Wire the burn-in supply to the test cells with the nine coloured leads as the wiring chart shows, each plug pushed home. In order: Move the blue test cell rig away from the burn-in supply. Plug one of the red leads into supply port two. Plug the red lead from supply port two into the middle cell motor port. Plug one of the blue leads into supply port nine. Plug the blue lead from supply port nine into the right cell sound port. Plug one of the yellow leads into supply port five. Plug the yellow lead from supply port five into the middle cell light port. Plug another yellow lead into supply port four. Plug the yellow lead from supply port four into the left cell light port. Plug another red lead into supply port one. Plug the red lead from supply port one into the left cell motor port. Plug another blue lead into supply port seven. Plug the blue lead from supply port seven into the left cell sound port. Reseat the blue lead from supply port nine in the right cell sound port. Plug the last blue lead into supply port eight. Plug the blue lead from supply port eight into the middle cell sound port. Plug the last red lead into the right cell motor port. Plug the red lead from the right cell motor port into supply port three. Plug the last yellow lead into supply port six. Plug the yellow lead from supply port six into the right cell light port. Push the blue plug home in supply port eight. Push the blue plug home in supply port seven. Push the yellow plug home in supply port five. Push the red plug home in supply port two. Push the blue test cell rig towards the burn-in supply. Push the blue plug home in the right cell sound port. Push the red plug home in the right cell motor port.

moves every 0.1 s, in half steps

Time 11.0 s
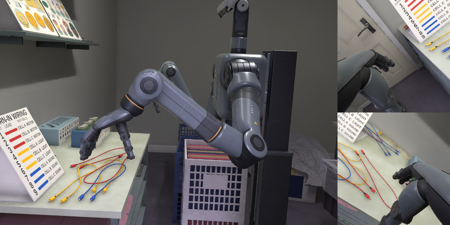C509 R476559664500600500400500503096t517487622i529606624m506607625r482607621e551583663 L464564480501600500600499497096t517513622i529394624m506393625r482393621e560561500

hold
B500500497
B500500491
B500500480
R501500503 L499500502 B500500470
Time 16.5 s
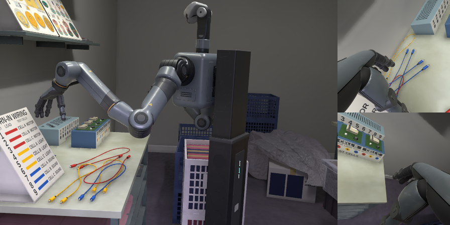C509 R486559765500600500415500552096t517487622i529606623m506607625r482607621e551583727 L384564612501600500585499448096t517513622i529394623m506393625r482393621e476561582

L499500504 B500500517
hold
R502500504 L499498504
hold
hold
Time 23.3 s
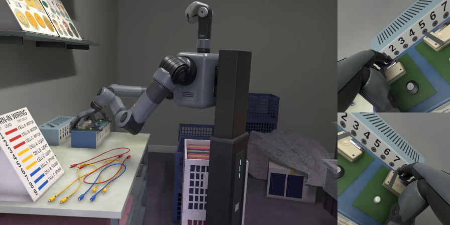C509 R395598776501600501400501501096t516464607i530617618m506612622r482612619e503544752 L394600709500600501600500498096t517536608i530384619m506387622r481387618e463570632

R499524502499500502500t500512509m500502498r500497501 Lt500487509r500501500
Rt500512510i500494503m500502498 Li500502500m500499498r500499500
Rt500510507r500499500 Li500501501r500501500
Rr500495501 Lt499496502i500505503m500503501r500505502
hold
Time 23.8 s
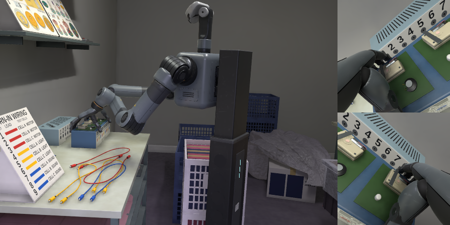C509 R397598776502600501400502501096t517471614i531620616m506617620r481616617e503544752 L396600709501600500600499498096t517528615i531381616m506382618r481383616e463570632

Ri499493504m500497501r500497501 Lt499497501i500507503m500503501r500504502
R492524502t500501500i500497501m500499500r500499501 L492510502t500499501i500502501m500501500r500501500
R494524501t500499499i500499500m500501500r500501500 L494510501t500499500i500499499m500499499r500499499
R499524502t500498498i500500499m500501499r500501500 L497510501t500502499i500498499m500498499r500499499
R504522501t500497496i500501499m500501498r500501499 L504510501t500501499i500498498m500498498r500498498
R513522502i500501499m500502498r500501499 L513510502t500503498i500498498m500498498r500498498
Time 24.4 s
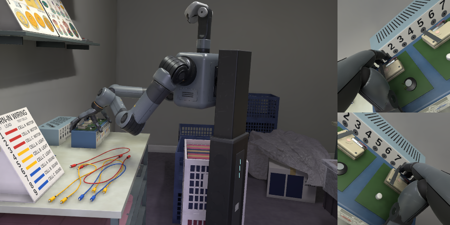C509 R397599776501600501400501501096t517467611i531623613m506619618r481619615e505547753 L396600709501600500600499498096t517530614i531377614m506379617r481379613e464571631

R526518501t500498497i501505496m500507495r499506495e544538520 L524508500t500503496i501495495m500494495r499494495
R539518500t500499497i501505495m500509493r499511490 L537504499t500503495m500494494r500496496
R550518501m500508492r499509491 L549502499i500500498m500496495r500497496
R557510502t501499498i500496502r500502495 L555496501t500501496i499505502
R563502504t500501500i499490507m500493503r500496501 L559494502t500500499i499509505m500503500r500504502
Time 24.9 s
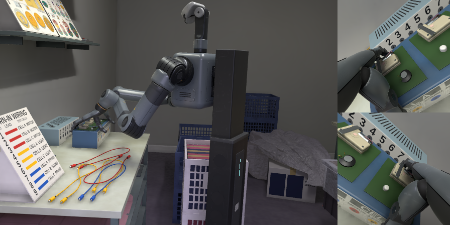C509 R402601775500600500400500500096t517465608i533637601m506633607r479635602e515555758 L402602708501600500600499499096t517533609i532366603m506368608r479367603e468573629

R567502505500502500500t500503503i499486511m500489507r500496503 L564496502t500497502i499507505m500503501r500503501e518510488
R569508506r500495504 L568500503t499494504i499510507m500506503
R570516507t500503502 L568506503498502499500t499488507i499514510m500509505r500506504
R573522506t500502501 L568512503t499489507i499515511
R575528508 L571516502
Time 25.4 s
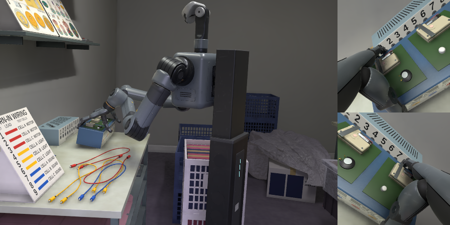C509 R412597775495600501400495500096t517469610i533639599m506636607r479636600e526562761 L411599708497600501600503498096t516523615i533362599m506363604r479363599e471575627

R576534506 L574520502t500498502i499515512
R575538508 L573524504i499515512m500512507r501508507
R572544508 L568530503t500502499
R504500505500500500500 L507496505499500502500m500514509 B500500500
L494502505i498517515m500515510
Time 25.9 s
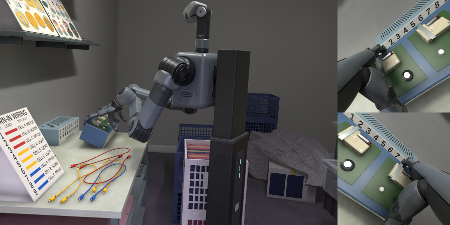C509 R418593775489599501401489500096t517469611i533637601m506636607r479635601e533565761 L418595708491600501600509498096t516521617i533363600m506363604r479363599e473576625

hold
Rt500499500 Li499510507
hold
Rt500498499i499492506m500495502r501495504
Ri499491507m500494502r501494505 Lt501501499
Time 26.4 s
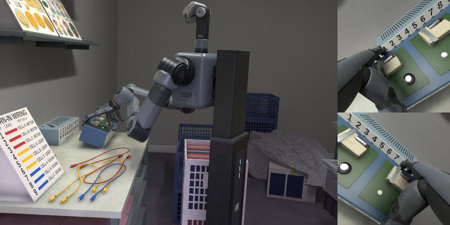C509 R416593775490599501401490500096t517468610i532632605m506632610r480630605e531565761 L416595708492600501600508499096t516522616i532367603m506366606r479367602e473576626

Ri499489507m500493502r501493506
Ri499488508m500491502 Lt500501499
R514514505t500500499i498487509m500491503r501492505 L517510504
R512516503i498487509m500491503r501492505 L514510505
R509518504498502492500i498486509m500491503 L509512504499502494500
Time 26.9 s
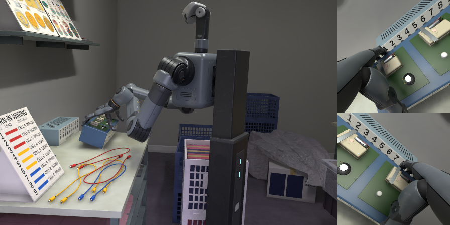C509 R415593775490599501401490500096t517467609i532630607m506629610r480628607e530564761 L415595708492600501600508499096t516523615i532367603m506366607r479367602e473576626

R508522503i498485509m500491503r501493504 L508516503
R505524503500502490500i498485509m500491504r501493504 L505518503499502494500t500501500
R505526503500502490500i498485509m500491504r501493504 L505518503497500493500
R506526502500502490500i498484509 L505518503498500492500
R508526503500502490500 L507518505i499509507
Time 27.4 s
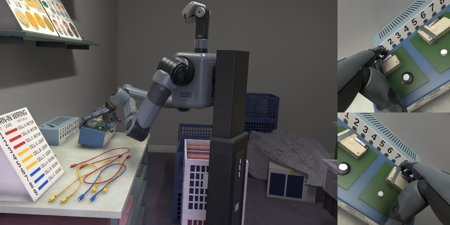C509 R411596775494600500400494501096t517468609i532628609m506627611r480626608e525562760 L411598708496600501600504499096t516524615i532367603m506367607r479367602e472575627

R511524502500502490500i498484509m500492503 L508516503499502494500
R511522502 L508514503
R512520503500502493500i498484509 L509514504498502496500
R511518502500500493500i498485508 L508512503t501498501i499508506m500505502r500503502
R503518502501500496500i499488506m500497501r500498501 L503510502500500500500t501496502i500506504m500503501r500502501
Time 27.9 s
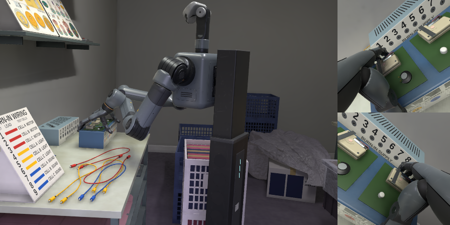C509 R409599775500600500400500502096t517465607i531623612m506622613r480622610e520559759 L409601708501600500600499498096t516529612i532367604m506369608r479368603e471575628

R503518502t499503503m500498501r500499500 L501510503t501496502
R503520502500500500500t499505503i499490505m500500501r500500499 L502512504499500502500
R501522503t500505504i499491505m500501500r500501499 L499514504t501494504
R499524502499500497500t500506503i499492504m500502499r500503498 L498514503t501492505
R499524502t500507504i499493503m500504498r500504498 L496516502t502491505
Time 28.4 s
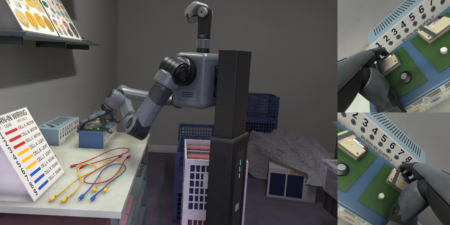C509 R408599775502600500400502503096t516464607i531621613m506622613r480623610e517557758 L409602708502600501600498498096t516531611i532368604m506369608r479368603e470574628

R499524502i499494503 L496516502498500499500t502491505i500505504
Rt501508506i499495503m500503499r500502499
Rt501509506i500496502 Lt502489507r500501501
Rt501510506i500496502 Lt502488508i500505504
Rt501510506i500497502 Lt502487508
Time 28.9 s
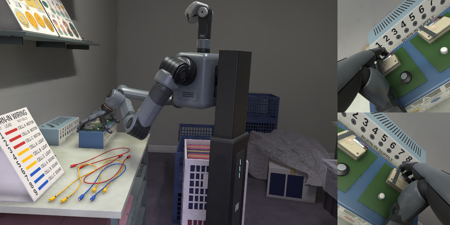C509 R408599775502600500400502503096t516464607i531622612m506626612r480626608e517557758 L409602708502600501600498498096t516530611i532368604m506369608r479368603e470574628

R496528502t501511507i500498502 L501520503t502489506
R493532503 L506524502t502491505i500504503
R493536503500498500500t501512507i500498501 L513528502
R493538503500496500500t501514508 L518530502497498501500t501492504
R498540503499492502500t501515509 L525528503498496499500t500497501i499511508m500507504r500505504
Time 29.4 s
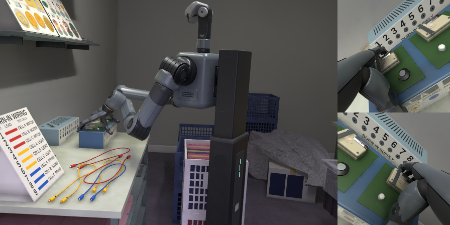C509 R408600775504600500400504501096t517463606i531623612m506626612r480626608e515555758 L410603708501600501600499498096t517527614i533363600m506365605r479363599e471575628

R501538503499488504500t500516510i500499501 L535526502497494498500
R503538502498488506500t500518510i500499500 L542524502497492498500
R507536505498490506500t498519511i500499500 L549522502498492496500t500497502
R508536506t498520511i500499500 L554522503499490497500
Rt498520511i500500501 L555522504499490497500
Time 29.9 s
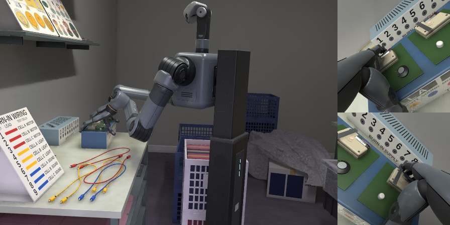C509 R407600774507600501400507493096t518463606i531624611m506626612r480626608e514554759 L415603707500600500600500503096t517527613i533360597m506362604r479361597e475577628

R510536507t498521512i500500501 L554520506
R509536508t499521511i500500501 L553520507499494494500e519508496
L549520509
R509538508t500521511i500498501 Lt499498501r501510508
R509538508
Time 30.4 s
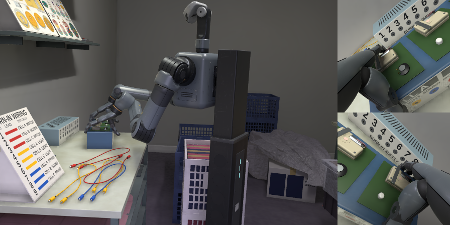C509 R408600774507600501401507492096t515468609i531627609m506626612r480626608e514554759 L420603707500600500600500508096t518526614i533359596m506361603r479361597e477578628

Rt502519510i500496502
hold
R513540509t503518510i500496503 L515518513
R523538509i500496503 L507518512
R530538509t504517509i499495503 L497516512
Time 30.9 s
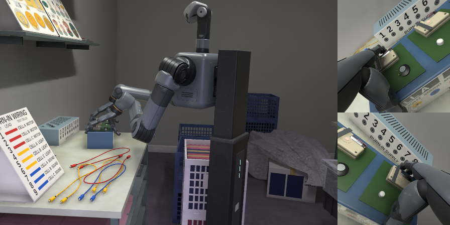C509 R409599774506600501401507492096t514472612i532629608m506628611r480629606e515554759 L420603707500600501600500509096t517529612i533361598m506365605r479364600e477578628

R538540509t505514507i499493504r500497502 L489514512
R543540508t505511506i499491506m500497501 L489514512499508494500
R499502504500500500500t506507504i499488508m500494502r501492506 L501500506500500500500t502490506i499510508m500504502r500502501 B500500500
Rt507504503i498485510m500492503r501489507 Lt502493505r500501501
Rt504500501i498486508m500492503r501489506
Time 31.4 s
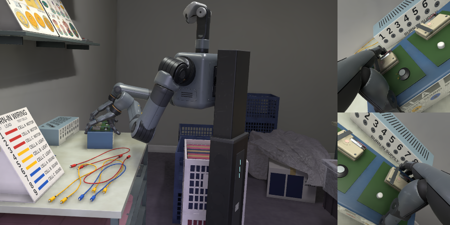C509 R409598774509600501401509491096t518477615i531626610m506627611r480627608e515553760 L418603707499600501600501508096t514535608i532365602m506369608r479368603e476578628

R509512504t502499500i499490505m500498501r500495502
Rt502498499m500498501
Rt501498499 Lt502495504m500503502r500502502
R505508506500500500500t501497499 Li499508506
R495506507501498496500t500497498r500497502
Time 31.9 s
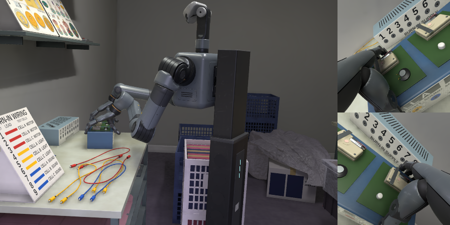C509 R408598774508600501401508490096t520472612i531623611m506625612r480624609e515554760 L418603707499600501600501509096t515535608i532366603m506369609r479368604e476577628

R488508507498496492500t499497498i499493504m500500501 Lr500503502
R485510504501494488500t498497498i499495503m500501500r500501500 Lt501494503m500504501
R491514503501496488500t498498499i500498502r500503499 Lt501494504i499509507
R498518503502500489500t498499499i500501500m500501499r500503498
R502514501502500494500t497501500i500503499 Lt501491506m500504502
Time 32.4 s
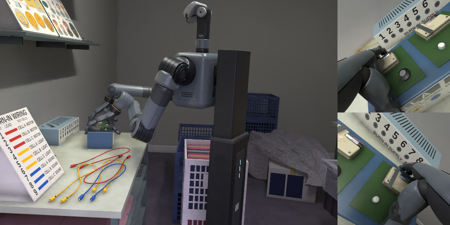C509 R405601775518598502402518488096t519465608i531619614m506626612r480626608e506546757 L418603707499600501600500509096t515535608i532366603m506370609r479369604e476577628

Rt497502501i500503498 L505504503
Rt497503502i500504498 Li499510507m500505502
Rt498504502 Lt500490506r500503502
R502506504t498504503i500503498 L505504503
R509506504 Lt500489507i500511507
R519508504t498505503 L503504502497502501500t500488508i500511508m500506503
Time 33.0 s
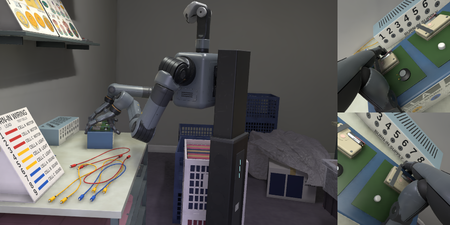C509 R407601774519598502403519488096t516466608i531625610m506626611r480626608e506546756 L418603707500600501600500509096t515535608i532367603m506370609r479369604e476577628

R527508504 L502504504497506501500t500487508i500511508
R528508502 L501504503500506500500i500511508
R530510501t500503502 L499504502500508500500t499488507i500509507m500504502
R532512503i499492506 L498504503498510499500t499489507i500509506
R535514505t502501501i499489508r500497502 L498504503498510499500t498492505i500506504m500501500
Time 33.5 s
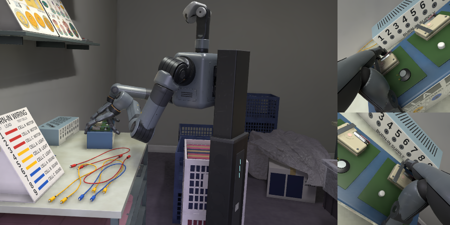C509 R410601774518598502402519489096t515470610i532634604m506628611r480629606e511550759 L418603707499600501600501505096t516536607i532368604m506371610r480371605e476577627

R537516503499500502500i498487510r500497503 L498504503500510500500t498493505i500505504r501500500
R539516503t502500500i498485511m500498501r500496503 L498504503498510499500i500504504
R544516503500502500500t502499500i498483512r501495504 L498504503498508499500i501504504
R547518503500502500500i498480514 L498504503498506499500i500505504
R548518501500502500500t501499500i497478515m500497502r501494505 L499504502t501492506i500505504
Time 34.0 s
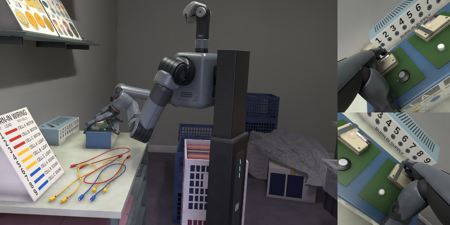C509 R415600775517599501402517494096t518468610i532634604m506628611r480628607e517555760 L417603708499600501600501499096t512536606i532367604m506371609r480370605e475577626

R549518499499502497500i497476515r501494504 Lt503492506i500505504
R547518498499502497500t500500499i497475515m500497501r501494504 Lt505492506i500504503
R547520498501502498500i497473515 L501504498
R550520498501500496500i497472516 Lt507492506i500504503r500501500
R553520497501500496500t499500500i497471516 L501504496
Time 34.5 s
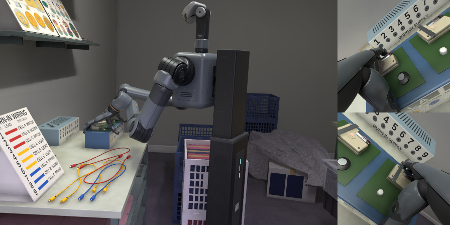C509 R421600775517599499401517501096t518468610i532630606m506626612r480625609e523559761 L417603708500600501600500496096t512536606i532368605m506371609r479369603e475577625

R551520496499500497500i497471516
R542522495i497471515r500498501
R532522495501494496500t499499500i497471515m500501500r500499500 Lt506491507i500502501r500503502
Ri497470514r500500499
Rm500502499r500501499
Ri497470514r500502498 Lt507490507r499504503
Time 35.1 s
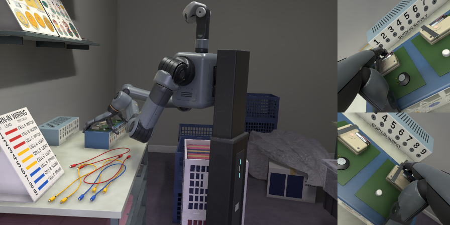C509 R423600775516599498401516504096t517467609i532628608m506626612r480623610e526562762 L417603708500600501600500495096t513536606i532369605m506370609r479368602e475577625

R521520497t500501500i497470514r500503498 L508506498
R512518496 L516508499
R505516496r500502499 L523512499t506491507i500502502m499503502r499505504
R502514497i497476510 L530514499m499504502r500507505
R505516496i498482507 L534514499t502495504i499507506m500505502r501505504
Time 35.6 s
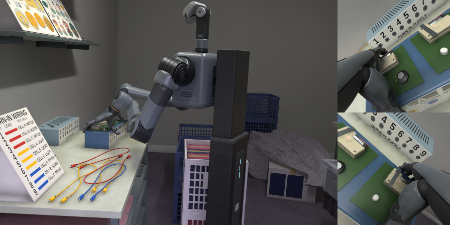C509 R421600775516599499401516502096t516466608i530614616m506627611r480626608e524560761 L418603708500600501600500496096t516533609i532365602m506366607r479363599e476577625

Ri499487505 L540512498
Ri499492503 L546512500
R514510500t502505503i499495502 L548512501m500507504
Rt503506504i500498501 L549510502
Ri500501500 L549510502
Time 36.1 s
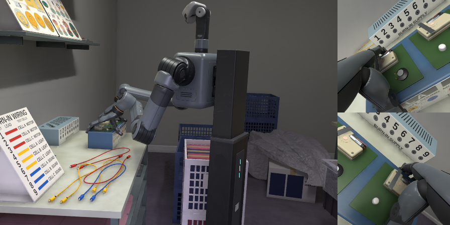C509 R420601774518598499402518500096t515465607i530613617m506627611r480626608e523559761 L423604707500600501600500499096t518532610i533362600m506364605r479362598e479578624

Rt504506505i500503499 L548510504
Rt504507505i500504498 L549510507t499496502
Rt505507505i501505497 L543510508i499513510
Rt505507505i501505496 Lt499495503m500509505r501509507
Rt505507505i501505496 Lt499494503i499514511
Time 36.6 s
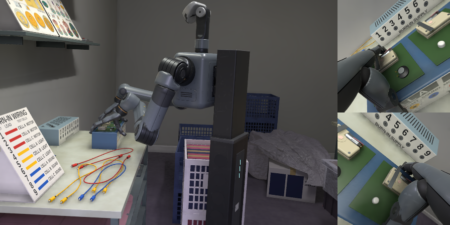C509 R421601775520598500402520500096t515466608i531620614m506627611r480626608e522559761 L427604706499600501600501501096t518531610i533361598m506364605r479362598e481579624

Rt505507505i501505497 Lt499494504
Rt505507505
Rt505505504i501505498m500502499r500502498 Li499512510m500508504r501507505
R503496499t505502502i501506496m500504497r499505496 L515506510t499498501i500505505m500504502r500503503
R500480500t505501501m500504496 L500500510t500501499i500500501m500500501r500500501
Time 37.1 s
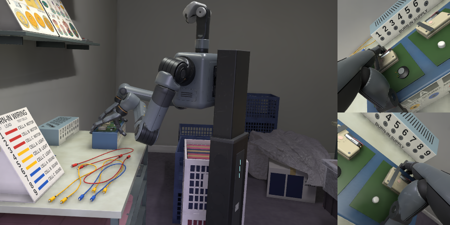C509 R421600774520598500402520500096t519467609i532628608m506629609r480629605e522559761 L427604706500600501600500501096t518532610i533361598m506364605r479362598e481579624

R497462501t504500500m500503497 L490490510t500502498i500500501m500499500r500499500e483494500
R499450502t499497498 L483480508t501502498i500501500r500500499e478490504
R500436500t497496497i500500499 L482458502r500500499e479490510
R499420497t496496497 L489434498i500500499e482492516
R499424497 L498420496t500503498i500502502m500502501r500502502e481490521
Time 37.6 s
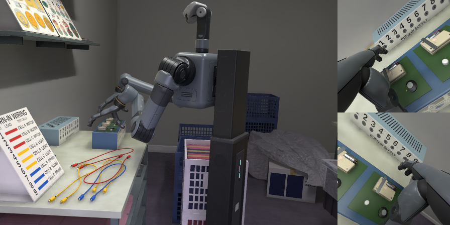C509 R421583775518598500402518501096t518464607i532630606m506631607r479631604e521556764 L424592708500600501600500499096t518534608i533362599m506364605r479362598e476577627

R503440499 L502414497t499503498i499505505m500503501r500504504e478488526
R504464501 L503426499i499506506m500504502r501505505
L500446500i499506505m500503501r501505504
L499470502m500502501
L499488502
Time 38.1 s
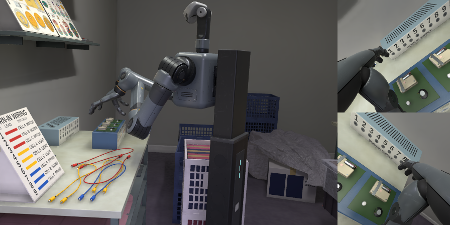C509 R422577774518598500402518500096t517463606i532630606m506631607r479631604e520554765 L424577708500600500600500499096t517537606i532369605m506368607r479368603e472575633

R502500501 L502498501i500501501
hold
Lm500501500
hold
Ri500499501
Rt500503503i500496505m500489505r500496502
Rt500510508i499488511m500453507r503473510
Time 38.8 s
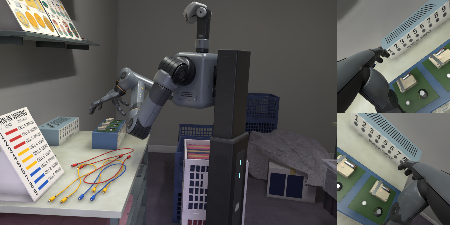C509 R422577775518598500402518500096t517464607i532629607m506629608r480630604e520554765 L424577708500600500600500499096t517537606i532370606m506369607r479369603e472575633

R500500500t500518513i498482514m500424487r506428499
Rt500520512i498481512m500428467r507418472
Ri498485508m500457461r505439454
Rt500509504
Rm500496491
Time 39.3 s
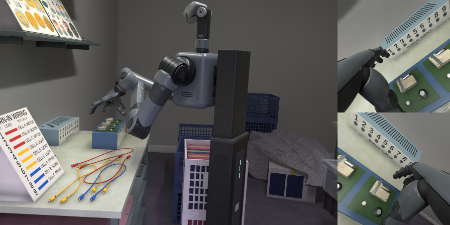C509 R422577775518598500402518500074t517486621i529607623m506545577r487541572e520553765 L424577708500600500600500499096t517537606i532370606m506369607r479369603e472575633

Rm500499498r500499495
Rr500500498
Le488496492
Le461480476
Le438464463
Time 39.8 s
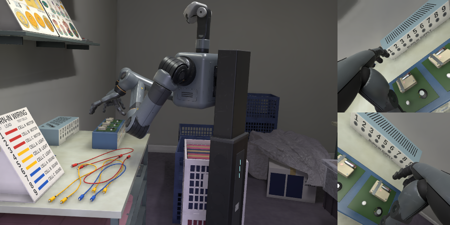C509 R422577775518598500402518500071t517487622i529605624m506544575r487540567e520554765 L424577708499600500600501499096t517537606i532370606m506369607r479369603e468573631

Le432452461
Le433446464
Le435440468
L501500503e438436470
Le442430475
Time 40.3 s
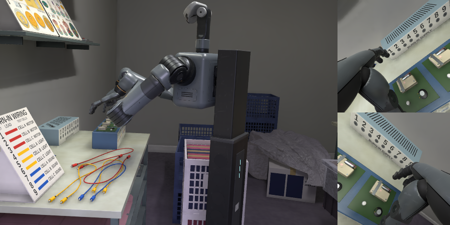C509 R422577775518598500402518500071t517487622i529605624m506544575r487540567e520554765 L424578708499600500600501499096t517537606i532370606m506369607r479369603e450558621

L500498500e447424478
Le451420483
Rt499505501i499490501 L498486496e463432487
Rt499511501i498485501 L495460494e478456493
Rt500510501i499485499 L483434486e487468491
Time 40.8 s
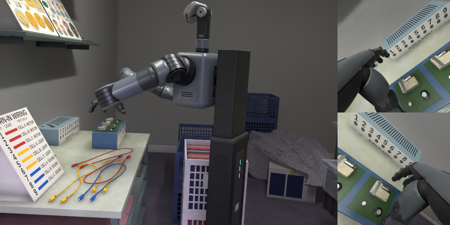C509 R422577775518598500402518500062t517492623i528596625m506544575r487540567e520553765 L423574707499600500600501499096t517537606i532370606m506369607r479369603e439540617

Rt500511500i499488492 L466416472500498500500e487462479
Rt500510495i499488485 L452410457500496500500e486446464
Rt500513487i499489486 L445412446500496500500e490444454
Rt500513485i499490491 L445420436500496500500
Rt500511488i499489497 L447424425500496500500
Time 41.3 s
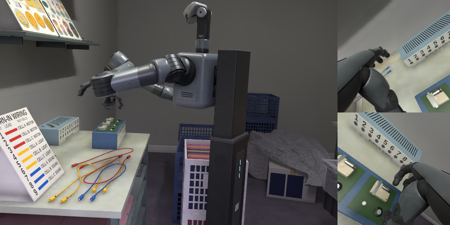C509 R422577775518598500402518500032t517512613i527576609m506544575r487540567e520554765 L411551695499600501600501502096t517537606i532370606m506369607r479369603e437527607

Rt500511495i499489500 L455428416500494500500
Rt500510498i499495500 L463434409498494499500
Rt500509500i500498500 L472438403497494501500
Rt501503499i500496498m500500498r500500499 L482444398499494502500e543452420
Rt500497500i500498500m500500499r500499500 L490448394500494500500e555444412
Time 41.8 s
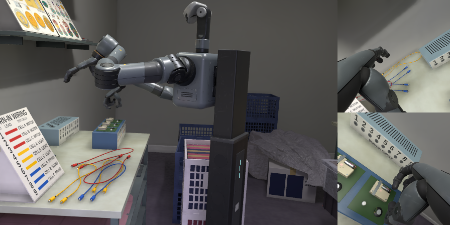C509 R422577775518598500402518500014t517525608i526567609m506544575r487540567e520553765 L402533669499600501600501507096t517537606i532370606m506369607r479369603e444516586

Rt500501500r500500501e501500503 L501450392500494500500e569448414
Rt500503500m500500501r500500501 L511454396e571474425
Rt500504500 L516460402497496501500e558510447
Rt500504498i499495498m500499500r500500499 L521466403498496499500
Rt500499500i500499500m500499500 L523468399498494499500
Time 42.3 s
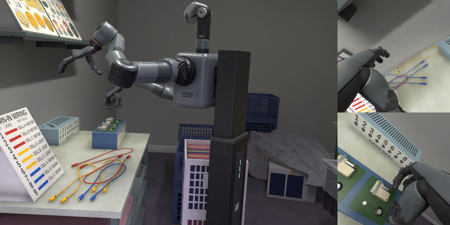C509 R422577775518598500402518500011t517527607i526565609m506544575r487540567e520554765 L405521642499600501599501511096t517537606i532370606m506369607r479369603e461516569

Rt500500501i500501500m500499500 L527472400498494499500
Rt500500501m500501500 L528478417498494499500e531546487
R500500493500496500500m500501500 L522484440e531514483
R498500472496486502500 L510492471e517500490
R497500447492472502500 Le505496496
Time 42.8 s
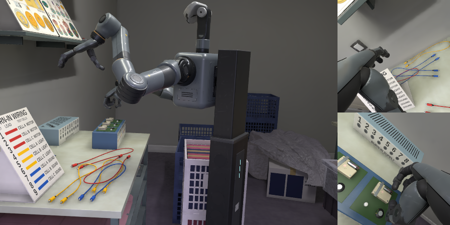C509 R422577772518598499402518496011t517528608i526565609m506544575r487540566e520554765 L411515623499600501599501514096t517537606i532370606m506369607r479369603e469526565

R498502426488460499500
R498502411487454501500
R503500407486450500500 L501502498
R507500408485450497500
R511500413485450497500
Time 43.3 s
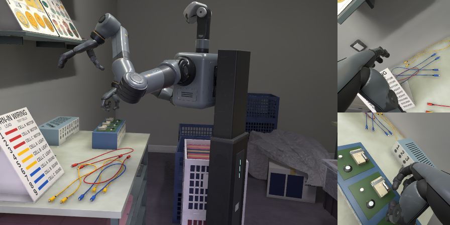C509 R422577749519598496413515453011t517528608i526566609m506544575r487540566e516554761 L411516623499600501599501514096t517537606i532370606m506369607r479369603e469526564

R514502415486450495500
R515502418487450494500
R518502420487450494500
R521502423488452492500e475478490
R524502429490452490500e473470496
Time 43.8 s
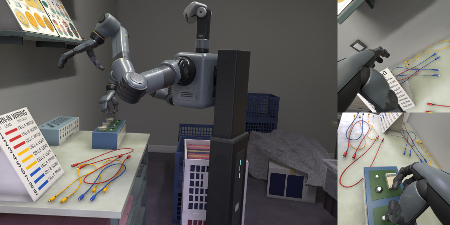C509 R427578726527596496446512417011t517528608i526566609m506544575r487540566e510551755 L411516623499600501599501514096t517537606i532370606m506369607r479369603e469526564

R524504436490452490500e471466497
R523506441490454490500e470464494
R519508455494464491500e475466495
R513508470496474495500e481474496
R506504487497488498500
